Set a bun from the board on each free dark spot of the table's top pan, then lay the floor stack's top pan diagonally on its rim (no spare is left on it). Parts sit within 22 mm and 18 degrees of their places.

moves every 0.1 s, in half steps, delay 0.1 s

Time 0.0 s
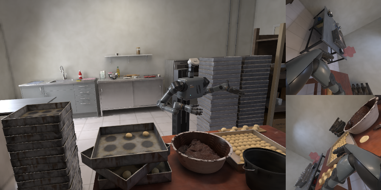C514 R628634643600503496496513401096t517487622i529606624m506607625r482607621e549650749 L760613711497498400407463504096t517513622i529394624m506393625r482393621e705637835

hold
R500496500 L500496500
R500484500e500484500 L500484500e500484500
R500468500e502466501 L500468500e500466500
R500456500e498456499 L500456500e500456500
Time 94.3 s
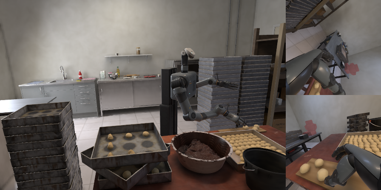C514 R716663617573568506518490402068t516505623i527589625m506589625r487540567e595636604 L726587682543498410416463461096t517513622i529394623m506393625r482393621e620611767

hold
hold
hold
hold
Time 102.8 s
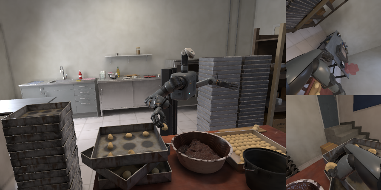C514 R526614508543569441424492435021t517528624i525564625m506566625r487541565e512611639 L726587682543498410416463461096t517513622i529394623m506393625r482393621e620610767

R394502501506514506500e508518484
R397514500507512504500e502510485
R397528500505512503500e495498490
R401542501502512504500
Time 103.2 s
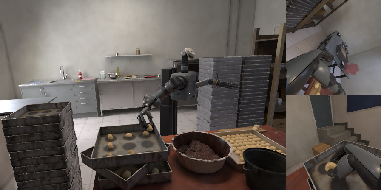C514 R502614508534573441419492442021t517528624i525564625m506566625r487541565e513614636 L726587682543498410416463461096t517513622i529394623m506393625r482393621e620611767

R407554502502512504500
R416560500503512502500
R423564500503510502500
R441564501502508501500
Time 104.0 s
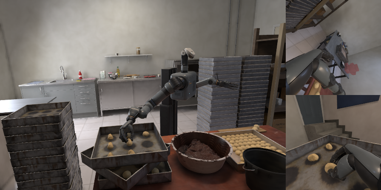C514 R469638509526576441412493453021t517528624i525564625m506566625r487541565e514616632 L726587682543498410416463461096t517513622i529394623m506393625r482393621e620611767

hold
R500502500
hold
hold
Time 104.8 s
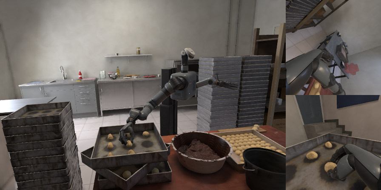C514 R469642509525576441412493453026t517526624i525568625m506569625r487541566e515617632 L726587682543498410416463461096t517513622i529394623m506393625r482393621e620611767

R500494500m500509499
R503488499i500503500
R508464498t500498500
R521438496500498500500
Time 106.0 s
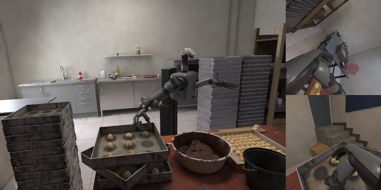C514 R498614503533574441418492443068t517504624i527589625m506589625r487541566e512614630 L726587682543498410416463461096t517513622i529394623m506393625r482393621e620611767

R602486478494486494500
R604492479494486494500
R605496482493486496500
R605498485493486496500
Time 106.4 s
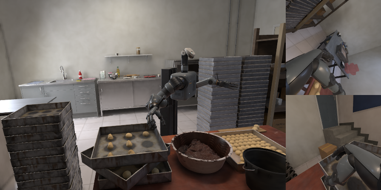C514 R521611499541570442424491435068t517504624i527589625m506589625r487541566e515618625 L726587682543498410416463461096t517513622i529394623m506393625r482393621e620611767

R608498488496484495500e520520475
R608498491496484495500e518518474
R606498495496484495500e520520475
R605498496496484495500e523520474
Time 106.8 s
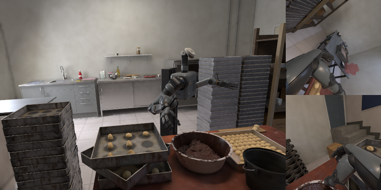C514 R545610496550567444431491428068t517504624i527589625m506589625r487541566e520623620 L726587682543498410416463461096t517513622i529394623m506393625r482393621e620610767

R606498499497486498500e526518473
R608500503497486498500e527518472
R606500506498484496500
R605500508498484496500
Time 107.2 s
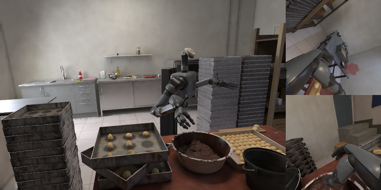C514 R568610496557564448439490421068t517504624i527589625m506589625r487541566e525627614 L726587682543498410416463461096t517513622i529394623m506393625r482393621e620610767

R606502511498484496500
R605504512499484497500e528514473
R603506519499484497500e527512474
R605510524498484499500e530512478
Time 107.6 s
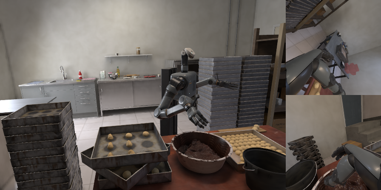C514 R591610499564562454448490415068t517504624i527589625m506589625r487541566e532631608 L726587682543498410416463461096t517513622i529394623m506393625r482393621e620610767

R602512529500484500500
R599514534500484500500
R595518539501484498500
R595520544501482498500e529510494
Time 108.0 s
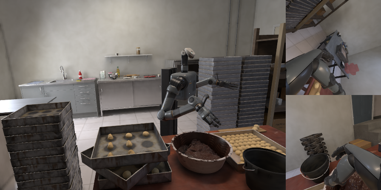C514 R614613505569562461459490410068t517504624i527589625m506589625r487541566e540634604 L726587682543498410416463461096t517513622i529394623m506393625r482393621e620611767

R593522547500482500500e525508497
R589524550500484500500e526510500
R586528555502486501500e528510503
R586530559501484503500e529510506
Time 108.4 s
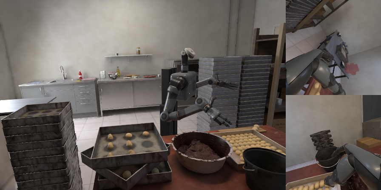C514 R632617514572562469469490406068t517504624i527589625m506589625r487541566e546636603 L726587682543498410416463461096t517513622i529394623m506393625r482393621e620611767

R582530562501484503500e528510508
R581532563501486503500e528508508
R578532564502486504500
R578532564503486502500
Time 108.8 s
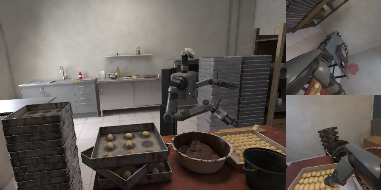C514 R652624529574564478480489403068t517504624i527589625m506589625r487541566e552638605 L726587682543498410416463461096t517513622i529394623m506393625r482393621e620611767

R577534566502486504500
R579534567501486503500e531506500
R578534568501486503500e521500473
R576534567502486504500e526498473
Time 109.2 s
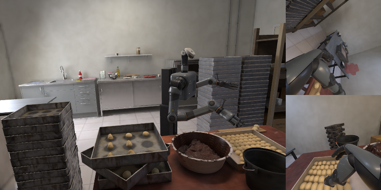C514 R669631544574566486490490401068t517504624i527589625m506589625r487541566e560640607 L726587682543498410416463461096t517513622i529394623m506393625r482393621e620611767

R574534566502488504500e536500487
R576534567501488505500e540498477
R575534569500488504500e542498477
R575536569500486504500e545494476
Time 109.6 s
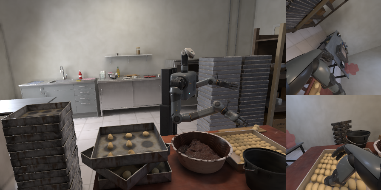C514 R686639559573568493500490400068t517504624i527589625m506589625r487541566e567640602 L726587682543498410416463461096t517513622i529394623m506393625r482393621e620611767

R573536568502486504500e550492476
R575534569502488504500e556488473
R574534571501488505500e562486472
R572536570501488505500e565480470
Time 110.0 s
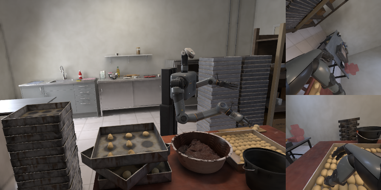C514 R702647575571570500509491401068t517504624i527589625m506589625r487541566e579638597 L726587682543498410416463461096t517513622i529394623m506393625r482393621e620611767

R574536571501488505500e571474473
R574534571501488505500e575468473
R571534572500488504500e580460472
R566534564500488504500e575462489
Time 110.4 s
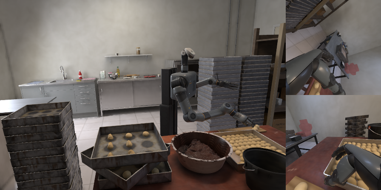C514 R718655591568573505518491402068t517504624i527589625m506589625r487541566e595633591 L726587682543498410416463461096t517513622i529394623m506393625r482393621e620611767

R558528554501490505500e563472512
R546522547501492505500e550482526
R534516537501494503500
R524512526
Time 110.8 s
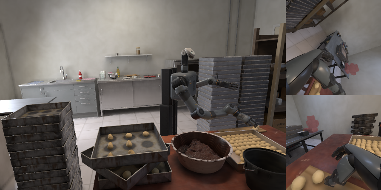C514 R730661601565575509524491403068t517504624i527589625m506589625r487541566e609626593 L726587682543498410416463461096t517513622i529394623m506393625r482393621e620611767

R513506513500496500500
hold
hold
hold
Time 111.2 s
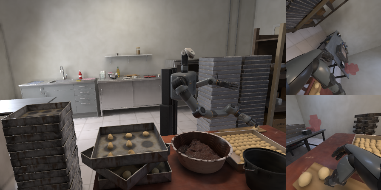C514 R734663606564576511527491404068t517504624i527589625m506589625r487541566e612625595 L726587682543498410416463461096t517513622i529394623m506393625r482393621e620611767

R516520505502502501500
R530540512
R536546515503502499500e540476527
R530544512e540472519
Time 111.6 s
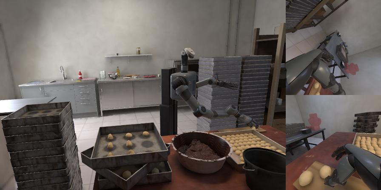C514 R737667607564576511526492404068t517504624i527589625m506589625r487541566e615624599 L726587682543498410416463461096t517513622i529394623m506393625r482393621e620611767

R523536505e534474514
R512528503e524480510
R506514501502500501500
R502504501
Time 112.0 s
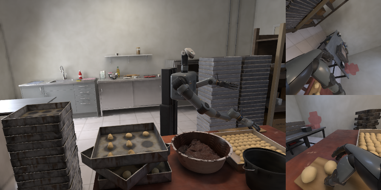C514 R742674609565575511525492404068t517504624i527589625m506589625r487541566e622618602 L726587682543498410416463461096t517513622i529394623m506393625r482393621e620611767

hold
hold
R501494498496498500500t500506500i500495500m500494500
R501490498494496499500t500511500i499490500m500489500e502496485
R502492501496496500500t500512500i499489500m500488500e504492482
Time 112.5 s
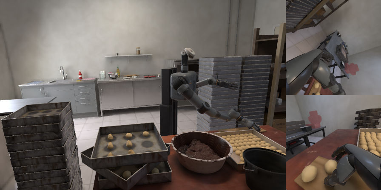C514 R743675609564576511526492404066t517505624i527587625m506588625r487541566e623618602 L726587682543498410416463461096t517513622i529394623m506393625r482393621e620610767

R500498500498496499500t500511500i499488500m500488500e504494486
R500502500498496499500t500508500i500495500m500495500e502494492
R500502500t500502500i500495500m500496500e504494493
R500502500497498501500t500503500
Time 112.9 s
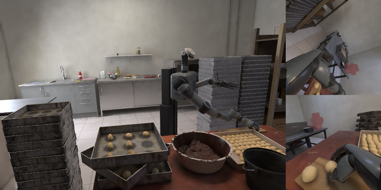C514 R743674609565575511529489405039t517519624i526574625m506574625r487541566e624616599 L726587682543498410416463461096t517513622i529394623m506393625r482393621e620610767

R500502500497496501500t500505499i500496499m500496499
R500502500497496501500t501519496i499490498m500490497r500500498
R500502500497496498500t502528492i499485496m500486495r500500497
R500502500497496498500t502521494i499489497m500489497
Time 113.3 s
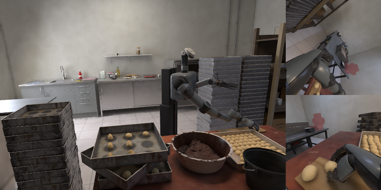C514 R743674609564576511531488406030t517523623i526570624m506570624r487541566e624616598 L726587682543498410416463461096t517513622i529394623m506393625r482393621e620611767

R498502499497496501500t501509498i499493499m500494499r500500497
R498502499496496500500t500502500i500496500m500497500r500500497
R500500500496496500500t500500501i500497500m500498500
R500496500t500500501i500497500m500497500r500500497
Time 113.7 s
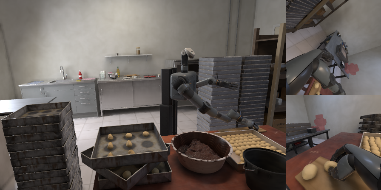C514 R743675609565575511534485407018t518531622i525565624m506566623r487541562e623616598 L726587682543498410416463461096t517513622i529394623m506393625r482393621e620611767

R500490500502502501500t500501500i500498500m500498500
R500478500504506500500t500501500m500498500r500501498
R500462500507508500500r500501501
R500452500509510501500t500501500r500500502e505486480
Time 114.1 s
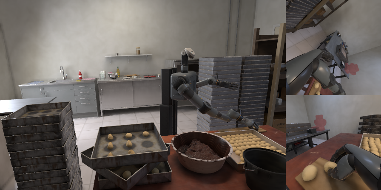C514 R743672609565576511533485407022t517527623i525565625m506566624r487541559e623616597 L726587682543498410416463461096t517513622i529394623m506393625r482393621e620611767

R500452500509510501500m500499500r500499503e507484481
R500470500506506501500t500501500r500499503
R500490500i500499500r500500503
hold
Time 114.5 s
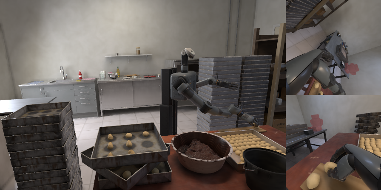C514 R743664609565575511527491404023t517526624i525565624m506566624r487541561e624614593 L726587682543498410416463461096t517513622i529394623m506393625r482393621e620610767

Rr500500502
R495498497
R475488480499502497500
R451476458499506497500
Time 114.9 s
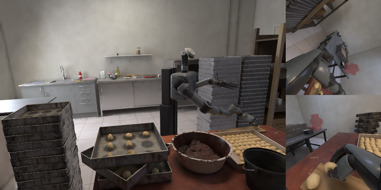C514 R743663609565576511527491404023t517525624i525565625m506566624r487541565e624614593 L726587682543498410416463461096t517513622i529394623m506393625r482393621e620610767

R434468443500508496500r500500501e442512430
R425464435500508496500e433508426
R421464433500510496500e427508432
R420462435500510496500e424504437
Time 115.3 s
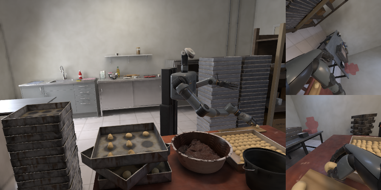C514 R732658599567574508522491403023t517525624i525565625m506565624r487540565e612617579 L726587682543498410416463461096t517513622i529394623m506393625r482393621e620610767

R420462435500510496500e423498441
R420462432500510496500e422494448
R421462433500510496500e420490454
R421462433499510495500e420484458
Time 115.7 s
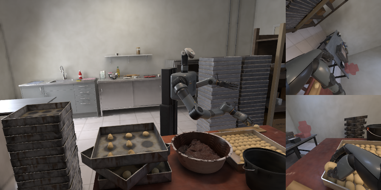C514 R715650585570572504515491402023t517525624i525565625m506565624r487541566e595617566 L726587682543498410416463461096t517513622i529394623m506393625r482393621e620611767

R421462433499508495500e418478462
R422462432500510496500e417474463
R424462433500510496500e418470469
R423464434500510496500e418464473
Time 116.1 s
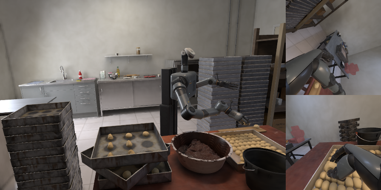C514 R696641568573569498507490401023t517525624i525565625m506565624r487541566e577612557 L726587682543498410416463461096t517513622i529394623m506393625r482393621e620610767

R423464434500510496500e417456478
R422462432499510495500e417448482
R422462432498512496500e418442485
R424464433499512497500
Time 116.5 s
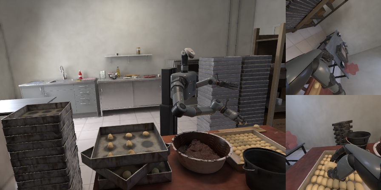C514 R679633553575566493499490400023t517525624i525565625m506565624r487541566e559603552 L726587682543498410416463461096t517513622i529394623m506393625r482393621e620611767

R425466431499512497500e418454508
R425466431500512496500e413470524
R425464431499512495500e418482534
R427464432498512496500e426494541
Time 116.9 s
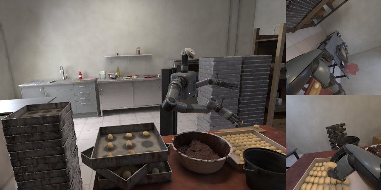C514 R662625538576564486490490401023t517525624i525565625m506565624r487541566e541592553 L726587682543498410416463461096t517513622i529394623m506393625r482393621e620610767

R425466431497514498500e431504547
R422468432497516498500e436490543
R418470434499516497500
R414472438498514499500
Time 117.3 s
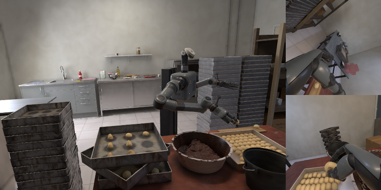C514 R648618525576562480483490402023t517525624i525565625m506565624r487541566e525590562 L726587682543498410416463461096t517513622i529394623m506393625r482393621e620610767

R410476440498516499500
R408480447500516500500e452492552
R406482450499516502500e452492555
R403486455499516502500e457496558
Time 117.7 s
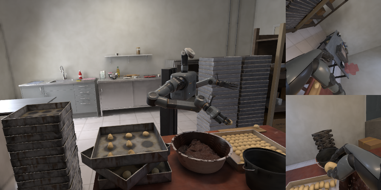C514 R627612510573562471471490405023t517526624i525565625m506565624r487541566e513586573 L726587682543498410416463461096t517513622i529394623m506393625r482393621e620610767

R400490460501516503500e461496560
R398492464501514505500e467506562
R396496467501514505500e473522568
R397498470502514504500e484540568
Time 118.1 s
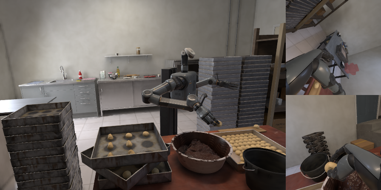C514 R608610502569563465462490408023t517526624i525565625m506565624r487541566e504586586 L726587682543498410416463461096t517513622i529394623m506393625r482393621e620610767

R397498473501514505500e493548566
R398498475503514507500e500548558
R395498476503514507500e503538549
R394500478505514508500e507538542
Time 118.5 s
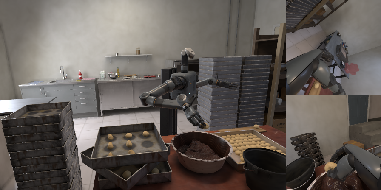C514 R582610495562567459453490412023t517526624i525565625m506565624r487541566e502594601 L726587682543498410416463461096t517513622i529394623m506393625r482393621e620611767

R393502479506514509500e509532536
R397500481506514509500e509526527
R394502482505514510500e509522520
R394502485505514510500e505514515
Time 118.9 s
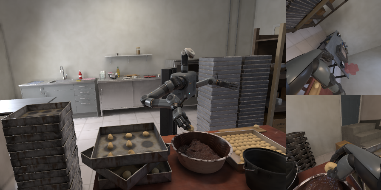C514 R561610490555572457446491416023t517526624i525565625m506565624r487541566e503601608 L726587682543498410416463461096t517513622i529394623m506393625r482393621e620610767

R393502487508512510500e505510508
R392504488510512511500e505508503
R393510487508512510500
R396520486508514510500
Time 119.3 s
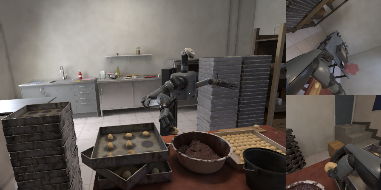C514 R535611487544579457438492422023t517526624i525565625m506565624r487541566e504604611 L726587682543498410416463461096t517513622i529394623m506393625r482393621e620610767

R404536488506512509500
R410554490507510507500
R428572491504508505500
R444582492502508504500e510518503
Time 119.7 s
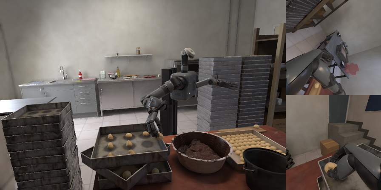C514 R516617485537583458433493426023t517526624i525565625m506565624r487541566e503602611 L726587682543498410416463461096t517513622i529394623m506393625r482393621e620610767

R461582495e511520502
R473572498502504501500e513522501
R488554500e513522501
R497540501e512516500
